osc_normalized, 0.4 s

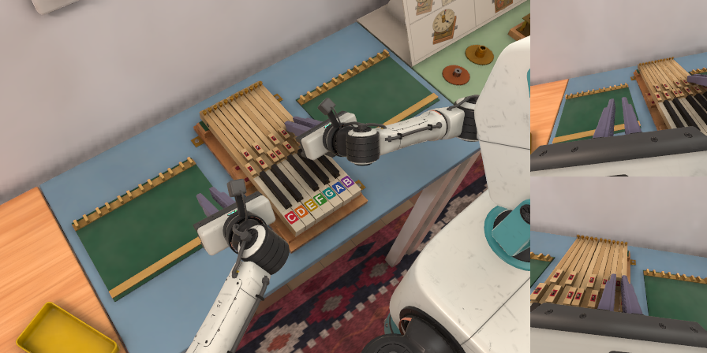R 585 -60 943, 80 -6 -59, -7 -100 0, 13. L 507 235 1028, 79 -11 -60, -14 -99 0, 17. Base. Camera 72 448 1870, 41 -33 -85, -63 -78 0

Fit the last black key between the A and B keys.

[-0.004, 0.004, 0.002, 0.001, -0.010, 0.000, 0.57, 0.000, 0.000, 0.000, 0.000, 0.000, 0.000, 0.74, 0.000, 0.000, 0.000]
